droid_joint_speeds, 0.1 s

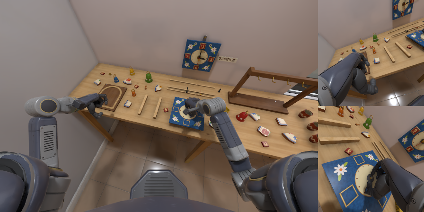R joints 64 24 -76 105 22 -72 4, 480 -177 889, 0 0 -100, 96 26 0, 11, tips 18 29 107, 18 64 108, 6 44 65, -10 41 58, -21 41 52. L joints 85 33 -64 113 60 -85 -1, 429 270 994, 0 -34 -94, -98 16 -6, 28, tips 16 -17 106, 16 -76 107, 6 -43 74, -10 -40 66, -22 -40 59. Torso joints 638. Base. Head 0 55. Camera 105 0 1488, 57 0 -82, 0 -100 0

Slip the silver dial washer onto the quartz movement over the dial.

[0.02, -0.03, -0.02, -0.03, -0.02, 0.04, -0.02, 1.00, 0.000, 0.000, 0.000, 0.000, 0.000, 0.000, 0.000, 0.000, 0.000, 0.000, 0.000, 0.000, 0.000, 0.000, 0.000, 0.00, 0.00, 0.00, 0.00, 0.00, 0.00, 0.00, 0.71, 0.000, 0.000, 0.000, 0.000, 0.000, 0.000, 0.000, 0.000, 0.000, 0.000, 0.000, 0.000, 0.000, 0.000, 0.000, 0.000, 0.000, 0.000, 0.00, 0.00, 0.00]
